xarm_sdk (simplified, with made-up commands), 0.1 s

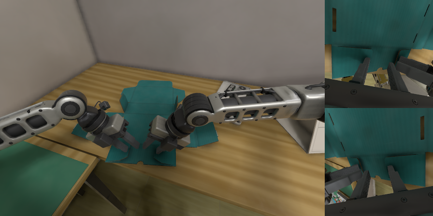R 347 11 859, 7 53 -84, -11 -84 -54, 40. L 356 85 858, -7 -53 -85, -11 -84 53, 40. Base. Head -4 43. Camera 123 -6 1241, 73 -5 -68, -7 -100 0
right.set_servo_cartesian([346.8, 10.8, 858.8, -147.6, 0.0, -7.4])
right.set_gripper_position(311)
left.set_servo_cartesian([356.2, 85.0, 858.2, 147.9, 0.2, -7.6])
left.set_gripper_position(311)
base.move(0.0, 0.0, 0.0)
head.move(-3.9, 42.9)

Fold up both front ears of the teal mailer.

right.set_servo_cartesian([350.8, 7.5, 875.4, -150.5, 0.1, -7.5])
left.set_servo_cartesian([358.9, 87.5, 874.2, 150.3, 0.3, -7.5])
base.move(-0.2, 0.0, 0.0)
